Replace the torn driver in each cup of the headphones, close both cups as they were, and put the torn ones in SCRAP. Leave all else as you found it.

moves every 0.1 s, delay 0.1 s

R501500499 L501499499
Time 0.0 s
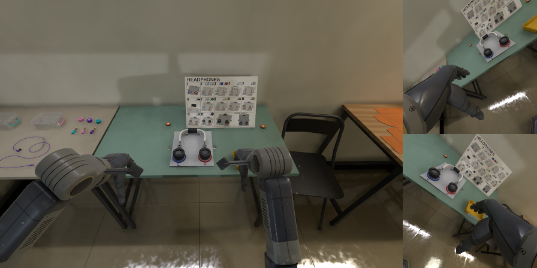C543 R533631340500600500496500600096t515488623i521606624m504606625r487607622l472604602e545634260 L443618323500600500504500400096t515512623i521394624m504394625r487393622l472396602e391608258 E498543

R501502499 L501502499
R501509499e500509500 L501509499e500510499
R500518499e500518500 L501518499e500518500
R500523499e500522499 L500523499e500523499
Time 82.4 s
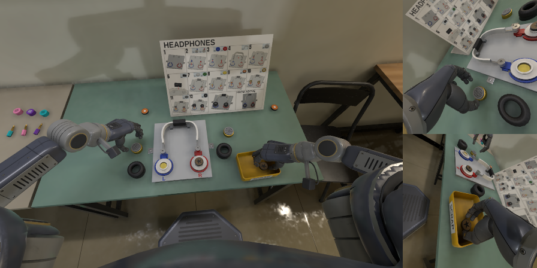C560 R557655308500600500409500541032t515523625i524570625m507570626r490540566l479539559e625563249 L434649327500600500449500414052t515487624i523420625m506420625r490460566l479460559e377587241 E495560

R484467500500502500500e502471514
R472478501500504500500i500502500e499472532
R461493501500505500500e497498536 Le500500500
R454499500500505500500e496537522
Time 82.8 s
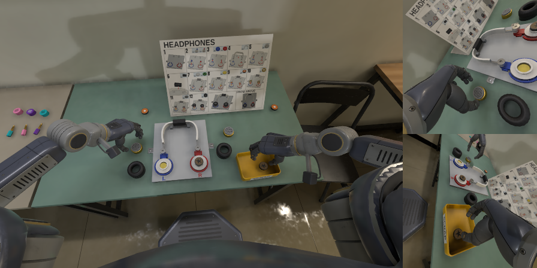C560 R548645309501600500411501545041t515519625i523575625m507575626r490540566l479539559e624555260 L434648327500600500449500414052t515487624i523420625m506420625r490460566l479460559e377587241 E495560

R449500501500506501500e491564514
R446500502500508500500
R442499502501509500500
R439499503501509500500
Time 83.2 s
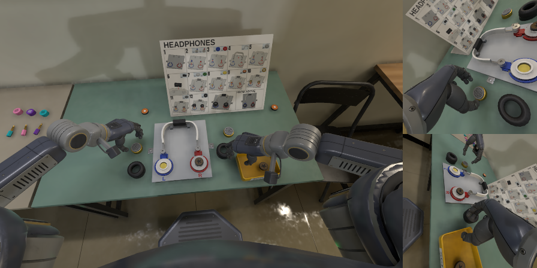C560 R525645309500600499415500553041t515518625i523575625m507575626r490540566l479539559e616586269 L434648327500600500449500414052t515487624i523420625m506420625r490460566l479460559e377587241 E495560

R440500503501508500500e448566529
R445502502500507500500e444555523
R461510500500505500500
R478519499501503500500
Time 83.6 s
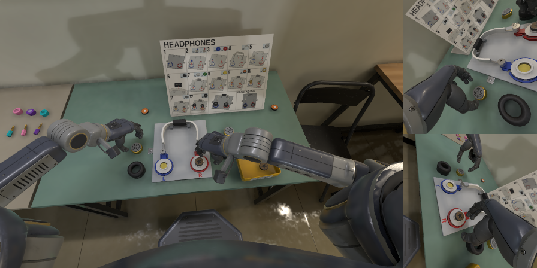C560 R500646310500600499422500562041t515518625i523575625m507575626r490540566l479539559e595609278 L435649326500600500449500414052t515487624i523420625m506420625r490460566l479460559e377587240 E495560

R492520499
R499516499t500505500i500497500m500496500
R502509500t500506500i500495500m500494500
R501503499t500506500i500495500m500494500
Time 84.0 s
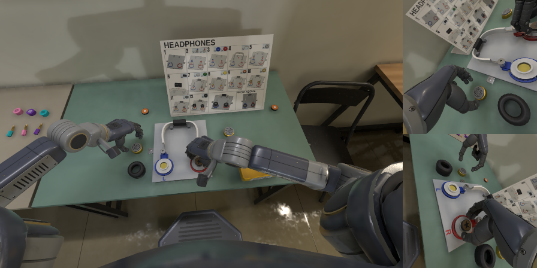C560 R496654310500600500423500564037t515521625i523573625m507573626r490540566l479539559e593611277 L434649326500600500449500414052t515487624i523420625m506420625r490460566l479460559e377587241 E495560

Rt500505500i500495500m500494500
Rt500505500i500495500m500494500
Rt500499500i500495500m500494500
Ri500495500m500499499
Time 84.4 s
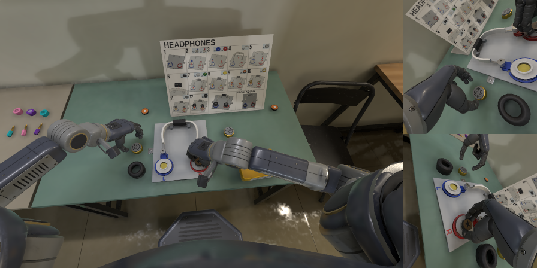C560 R497654310500600500423500564027t515525625i523567626m507566626r490540566l479539559e593611277 L434649326500600500449500414052t515487624i523420625m506420625r490460566l479460559e377587241 E495560

Rt501506498i500499499m500497498
Rt501514497i500498499m500496498r500500498l500500498
Rt501517496i499496499m499494498r500500497
Rt501515497i499494499m499493498l501500497
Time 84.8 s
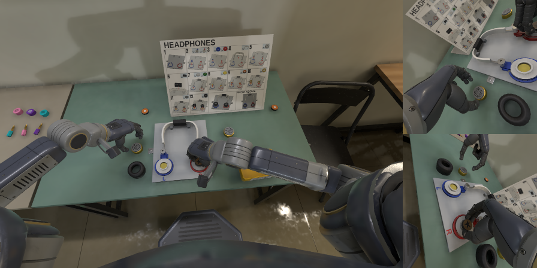C560 R497654310500600500423500564025t515526624i524566625m507566626r490540565l479539558e593611277 L434649326500600500449500414052t515487624i523420625m506420625r490460566l479460559e377587241 E495560

Rr500500497
Ri499493498m500492497r500500497l501501498
Rr500500497l500500498
Rr500500497l500500498
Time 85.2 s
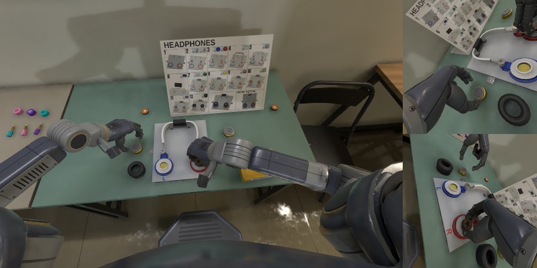C560 R497654310500600500423500564024t515527624i524566626m506565626r490540561l479540555e593611277 L434649326500600500449500414052t515487624i523420625m506420625r490460566l479460559e377587241 E495560

R500498499t501515496l500500498
R500490499r500501497l500501498
R501480499l500501498
R507475499500505500500
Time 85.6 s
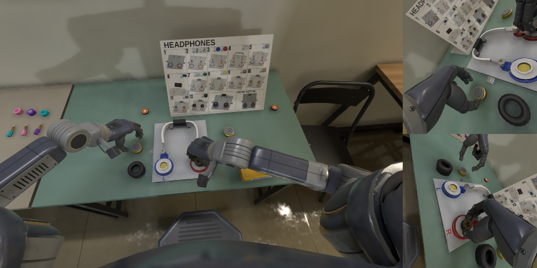C560 R497651310500600500423500564024t515527624i524566625m506565625r491541558l479540553e593611278 L434649326500600500449500414052t515487624i523420625m506420625r490460566l479460559e377587241 E495560

R515475499500511500500r499501499l500501499
R528483498500522500500
R542493496500533500500
R549498495500539500500i499493498r500501499
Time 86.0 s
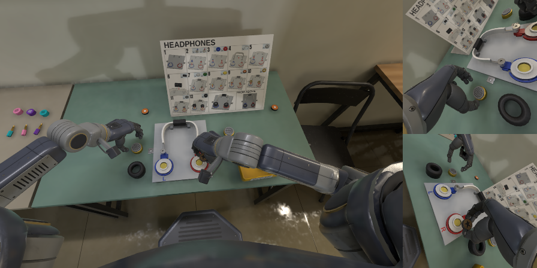C560 R505643310500600500441500580024t515527624i524566625m506565625r490542557l478542551e597612269 L435649326500600500449500414052t515487624i523420625m506420625r490460566l479460559e377587240 E495560

R551499495500541500500
R552500496500542499500
R552500496499542499500
R548501496499539500500e505496487
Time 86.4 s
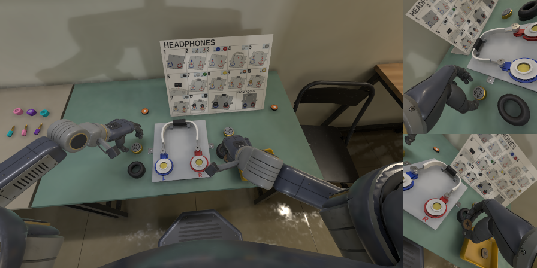C560 R527642309500600500498500600024t515527624i524566625m506565625r490542556l478542551e600612255 L434649327500600500449500414052t515487624i523420625m506420625r490460566l479460559e377587241 E495560

R542502496500535499500e505497494
R529507497500523499500e505495499
R515513498500511499500e509491504
R506511499500504499500e507492506
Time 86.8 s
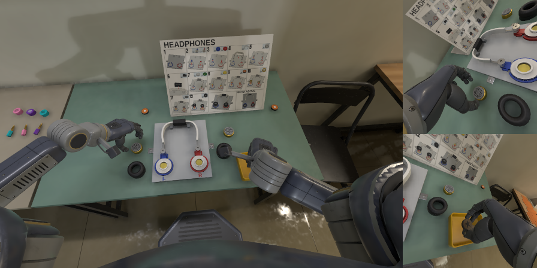C560 R542644308499600500540500592024t515527624i524566625m506565625r490542556l478542551e604608254 L434648327500600500449500414052t515487624i523420625m506420625r490460566l479460559e377587241 E495560

hold
hold
hold
R501508498
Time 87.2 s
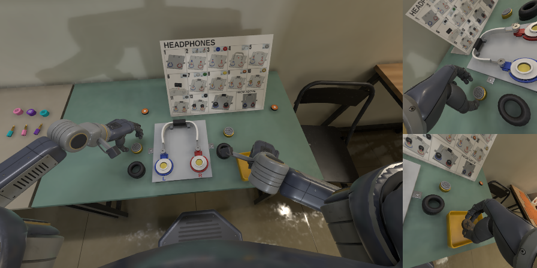C560 R543646308500600500542500591024t515527624i524566625m506565625r490542556l478542551e604608254 L434649327500600500449500414052t515487624i523420625m506420625r490460566l479460559e377587241 E495560

R501517498
R501522498e506493506
R501523498e507491512
R500519499e504494510
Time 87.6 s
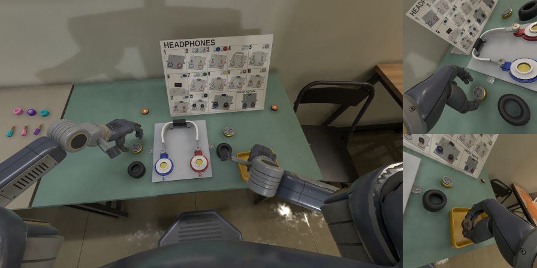C560 R543655307500600500542500591024t515527624i524566625m506565625r490542556l478542551e607605257 L434649327500600500449500414052t515487624i523420625m506420625r490460566l479460559e377587241 E495560

R500512499t500512497i499495498m500495498e501499504
R500505499t500504499i500498499m500498499
Rt500499500i500501500m500501500
Rt500498500i500502500m500502500
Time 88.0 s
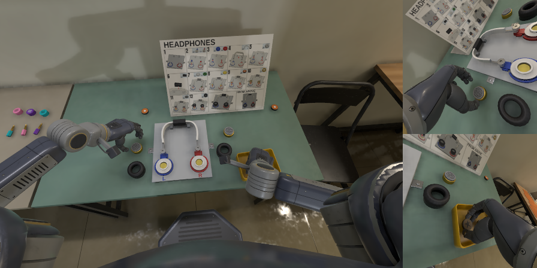C560 R543658307500600500542500591026t515525625i524567625m506566626r490542556l478542551e607605258 L434648327500600500449500414052t515487624i523420625m506420625r490460566l479460559e377587241 E495560

R500500499t500497500i500503500m500503500
Ri500503500m500503500
Rm500503500r500499502l500499501
Rr500499504
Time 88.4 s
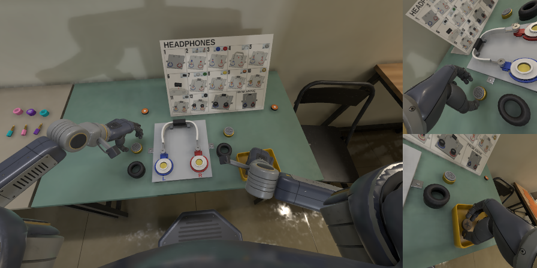C560 R543658307500600500542500591032t515523624i524570625m506570626r490542557l478541552e607605258 L434648327500600500449500414052t515487624i523420625m506420625r490460566l479460559e377587241 E495560

Rr500499503l500498505
Rt500501500r500499506l500500504
Rl500499503
Rr500500504l501500502
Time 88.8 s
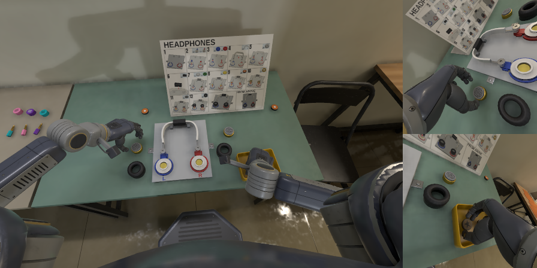C560 R543658307500600500542500591032t515523624i524570625m506571626r490540563l478540556e607605258 L434648327500600500449500414052t515487624i523420625m506420625r490460566l479460559e377587241 E495560

Rr500500502
R501498499r500500502l500500502 L500498500t500496500i500504500m500505500
R501489499l500500502 L500492504500499500500i500501500m500502499
R501479501t500496500i500504500m500504500 L501487510t500491500i500504500m500504499r500500498l500500499
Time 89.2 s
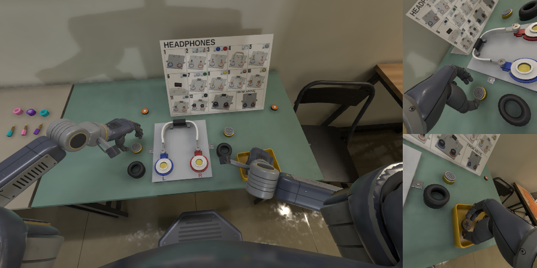C560 R544656307500600500542500591032t515523624i524570625m506571626r490540566l478540558e607605258 L434647327500600500450500414046t515484624i523422625m506423625r490460566l479460559e377586242 E495560

R503470505t500495500i500505500 L501490525500497500500t500499500i500501500m500501500r500501500l500501500
R508467513500499500500l501499501 L501495540500495500500t500495500i500503500m500504500r500500499e504500537
R518478530500498500500 L502498550500494500500t500501500i501500500m500499500r500500501l500500501e508500546
R527491545500497500500 L502499556501493500500t500501500i500501500m500500501e512499548
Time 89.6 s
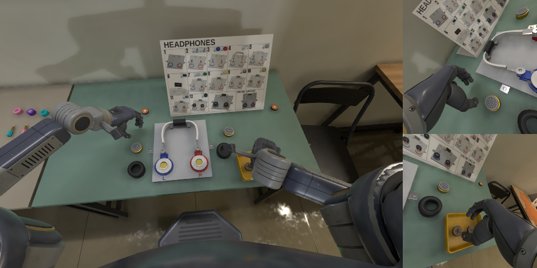C560 R547645314500600500540500592041t514519624i524575625m506575626r490540566l479539560e608603258 L435644343500600499455499411039t515479624i524425625m506425625r490460565l478461559e379586257 E495560

R532497552500496500500 L502499558501492500500m500499500e516498548
R533498553500496500500 L502500556501493500500e520498546
R532498553501497500500 L501506547501494500500e520500538
R532498552501497500500 L500513536501495501500
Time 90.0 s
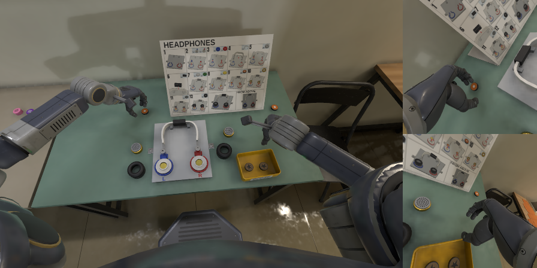C560 R561644337500600499535501594041t514519624i524575625m506575626r490540566l479539560e612597261 L435646367500600499464499407042t515481624i523425625m506424625r490460566l478461560e386585275 E495560

R532498552501496500500 L500516520
R532498553501496500500e504484523 L500515506501499500500
R530500553501495500500e502482527 L499510499
R527502553501493500500e499484529
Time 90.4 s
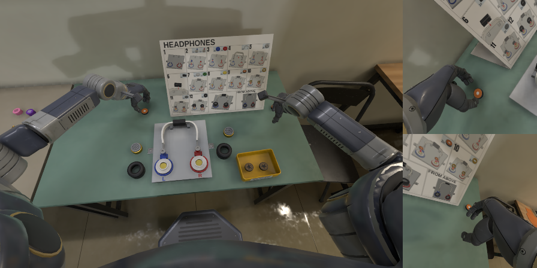C560 R574643360500600499529501596041t514519624i524575625m506575626r490540566l479539560e613591271 L435652372500600500467500406042t515481624i523425625m506424625r490460566l478461560e390587279 E495560

R521509548501491500500e495490527
R515516539501490500500e492495523
R508520522501493500500e493501514
R503519506
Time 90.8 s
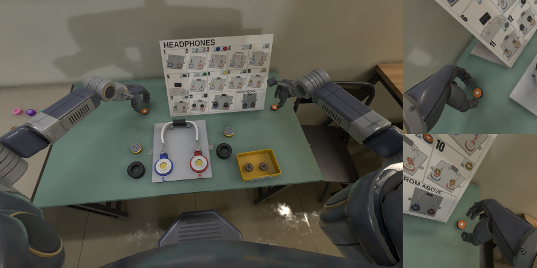C560 R581649377499600499517501599041t514519624i524575625m506575626r490540566l479539560e611588280 L435652372500600500467500406042t515481624i523425625m506424625r490460566l478461560e390588279 E495560

R500513498
hold
hold
hold
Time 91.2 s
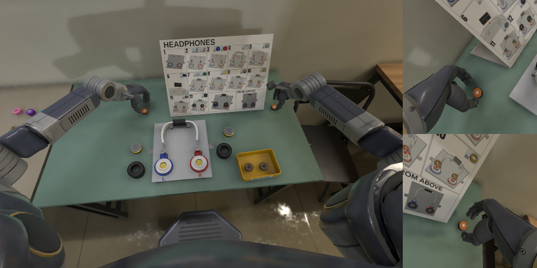C560 R581652377500600500516500599041t514519624i524575625m506575626r490540566l479539560e610589280 L435652372500600500467500406042t515481624i523425625m506424625r490460566l478461560e390587279 E495560

R501508500 L499508499
R502516501 L499516498
R501518501 L500518498
R500514500 L500514499
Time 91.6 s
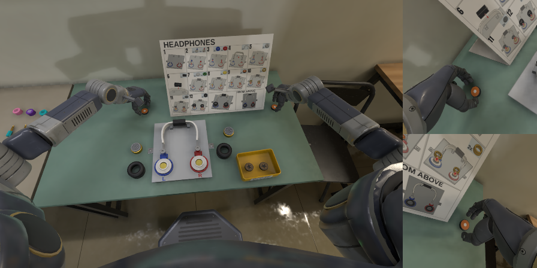C560 R582657378500600500516500599041t514519624i524575625m506575626r490540566l479539560e608592280 L435657372500600500467500406042t515481624i523425625m506424625r490460566l478461560e391590279 E495560

R500508499 L500508499
hold
hold
Rt501506500i500496500m500495500 Lt500496500i500504500m500503500
Rm500494500 Lm500504500
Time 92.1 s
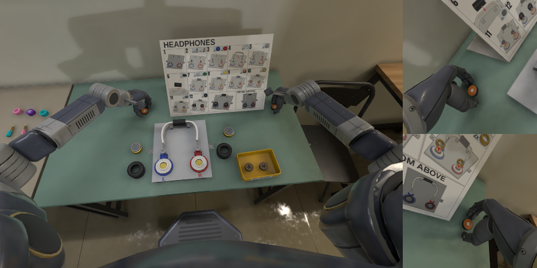C560 R582660378500600500516500599041t515519624i524575625m506575626r490540566l479539560e608593280 L435659372500600500467500406041t515481624i523425625m506424625r490460566l478461560e392591279 E495560

Rt500506500i500495500m500494500 Lt500496500i500505500m500504500
Rt500505500i500496500m500494500 Lt500496500i500504500m500504500
Rt500504500i500496500m500494500 Li500504500m500504500
Rt500499500i500496500m500499500 Lt500497500i500504500m500504500
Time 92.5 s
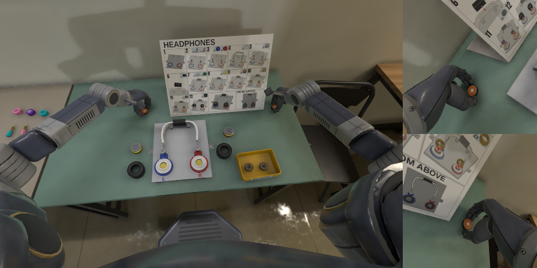C560 R582660378500600500516500599027t515526625i524569625m506567626r490540566l479539560e608593280 L435659372500600500467500406031t515476624i523431625m506430625r490460566l478461560e392591279 E495560

Ri500496500m500500499 Lt500496500i500504500m500504500
Ri500495500 Lt500501500i501500500m500504500
Rt500505499i500499500m500497499 Lt500499500i500501500m500499500
Rt501511498i499498499m500495499r500500498l500501498 Lt501494498i500503499m500501499r500500499l501500499
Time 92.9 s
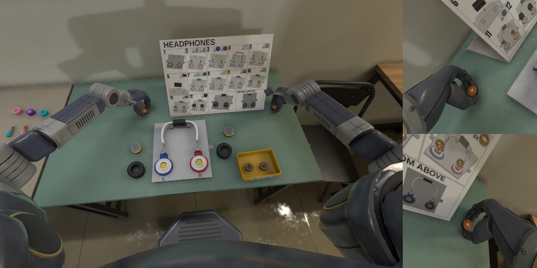C560 R582660378500600500516500599027t515524625i524565626m506567625r490540566l479539560e608593280 L435659372500600500467500406027t515476624i524433625m506434625r490460566l478461560e392591279 E495560

Rt501514497i499497498m500494498r500500497l500500497 Lt501488498i499505499m500503499r500500497l501500497
Rt501511498i499496499r500500497l501500497 Lt501492498i499504499
Rm500494498r500500497l501500497 Lt500492499i499505499m500504499r500500497l501500497
Rr500500497 Lt500492498r500500497
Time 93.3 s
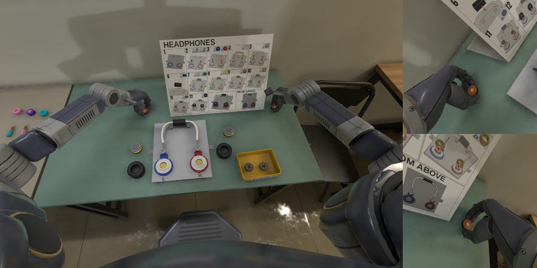C560 R582660378500600500516500599025t515526624i524567625m506565625r490540563l479539557e608593280 L435659372500600500467500406025t515473624i524434625m506433625r490460563l479461557e392591279 E495560

Rr500500497l500500498 Lt500490498i499507499m500505499r500500497l500500498
Rr500500497l500500498 Lt501490498r500500497l500500498
Lr500500497l500500498
Rr500501497l500501498 Lt501489497i499506498m500505498r500499497l500499498
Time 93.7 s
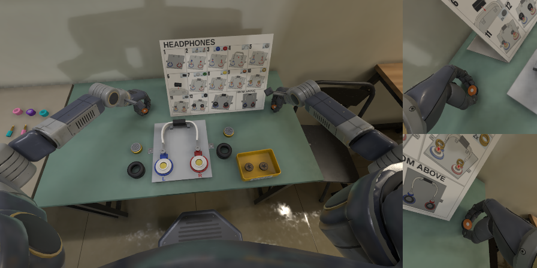C560 R582660378500600500516500599025t515526625i524566625m506565625r490540559l479539554e608593280 L435659372500600500467500406024t515474624i524434626m507434625r490460560l479461554e392591279 E495560

L499500499l500499498
R500493499 L499494499t501488497
R500483499r499501499l500501499 L500483499i499506498r500499499l500499499e496490502
R500471497 L501470496l500499499e492485501
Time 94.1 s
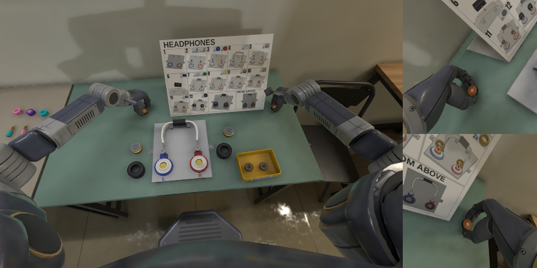C560 R582658378500600500516500599025t515526625i524566625m506565625r490541557l479540552e609591280 L435658372500600500467500406024t515474624i524434625m507434625r490459557l479460552e391590279 E495560

R500462494500498500500e511481498 L503461491500501500500r499499499e489483498
R500465487500489500500r500501499l500501499e515479491 L509465477500503500500r499499499l500499499e486487490
R501479480500474500500 L518479458500507500500e485496479
R495491472500466500500t501512497i500494498m500494498r500501499 L524493445500509500500t502487497i499507498m499506498r500499499e486504472
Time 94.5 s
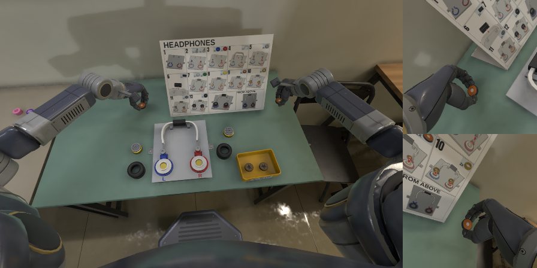C560 R582644374500600500504500600025t515526625i524566625m506565625r490542556l478542551e615583275 L438644365500600500464500407024t515474624i524434625m507434625r490458556l478458551e385585273 E495560

R485496467500466500500t501513497m500493498 L526499440500509500500t502486497e489507470
R471499464500472500500t500512497m500494498r500501500 L527501438499509500500r500499500e491507470
R457500463500482500500t501513497m500493498 L526501439499510500500e493507471
R447501463500488500500t501512497i499495499m499494498 L526501439499510499500e495507472
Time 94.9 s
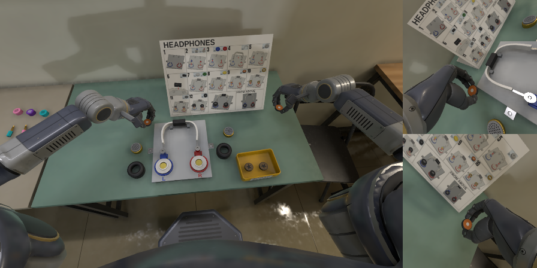C560 R573643360500600500460500592024t515526624i524566625m507565625r490543556l478542551e618582267 L449643340499600501451500413024t515473624i524434625m506434625r490457556l478458551e380588260 E495560

R445500464500490500500t501511497i499496499 L526501439499510499500e497507473
R445500464499491501500t501513497i499495499 L526503442499509500500e499508476
R446500464499491501500t501514496i499494498m500493497 L523508449500508500500e501508479
R446500465500490500500i499493498m500492497 L517513463500506500500e502508483
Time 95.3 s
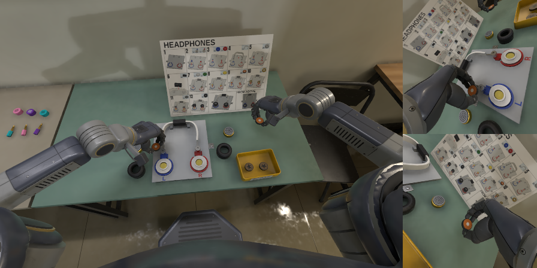C560 R549643345500600500447500585024t515527624i524566625m506565625r490543556l478542551e617586267 L461644315500600500440500420024t515473624i524434625m506434625r490457556l478458551e380592248 E495560

R445500465500490500500 L508517481e503508490
R445500465499491500500t501512497i499495499m500494498 L502515494499501500500e503506496
R446500465499491500500t501510498i499496499 L500508499
R446500464500490501500 Lt500486496
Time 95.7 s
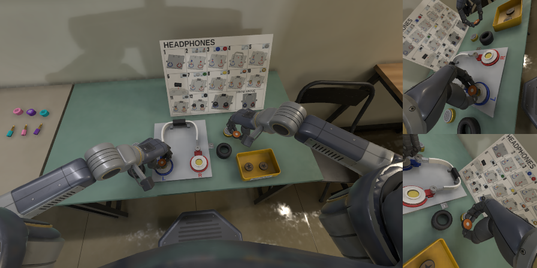C560 R526643330500600500435500576024t515527624i524566625m506565625r490543556l478542551e610594273 L464650307500600500436500423024t515473624i524434625m506434625r490457556l478458551e381595245 E495560

R446500464500490501500i499495499 L500500499
R449502466500491500500
R455507470500492500500
R467513478500494500500
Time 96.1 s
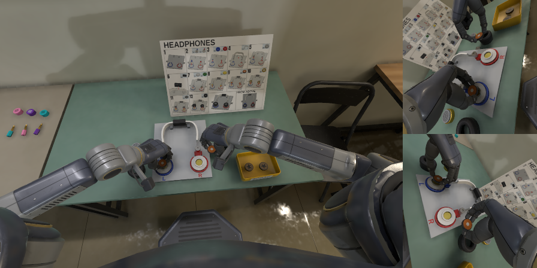C560 R503644315500600500425500566024t515526624i524566625m506565625r490543556l478542551e597605282 L464651307500600500436500423024t514473624i524434625m506434625r490457556l478458551e381595245 E495560

R484517489
R496515496
hold
hold
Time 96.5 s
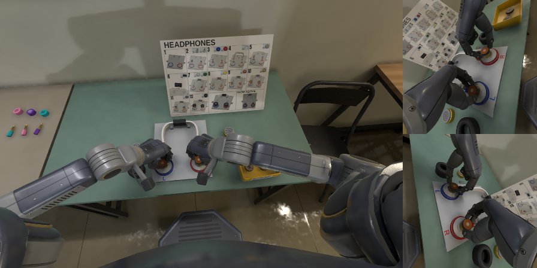C560 R496651310500600500423501564024t515526624i524566625m506565625r490543556l478542551e594608282 L464651307500600500436500423024t514473624i524434625m506434625r490457556l478458551e381595245 E495560

hold
hold
hold
R501503499 L500502498
R501506499 L501505498
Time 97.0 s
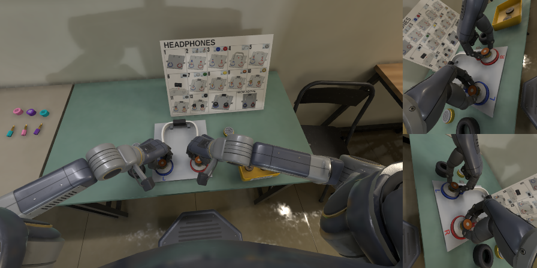C560 R497651311500600500423500564024t515526624i524566625m506565625r490543556l478542551e594608282 L464651307500600500436500423024t514473624i524434625m506434625r490457556l478458551e381595245 E495560

R501507499 L501506498
R501506499t500508498i499497499m500496498 L501505499t501490498i499506499m500505499
Rt500503500i500499500m500499500 L501503499t500497499i500502499m500502499
R500501500t500499500i500501500m500501500 Lt500501500i500499500m500499500
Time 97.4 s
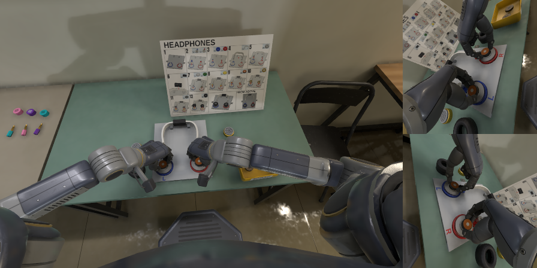C560 R497654310500600500423500564025t515526625i524566625m506565625r490543556l478542551e594608281 L464653307500600500436500423025t514474624i524434625m506434625r490457556l478458551e382596244 E495560

Rt500498500i500502500m500502500 Lt500502500i500498500m500498500
Rt500497500i500503500m500503500 Lt500503500i500496500m500497500
Rt500496500i500504500m500504500 Lt500504500i500496500m500496500
Rt500494500i500506500m500508500r500498503l500498504 Lt500506500i500493500m500493500r500502504l501502503
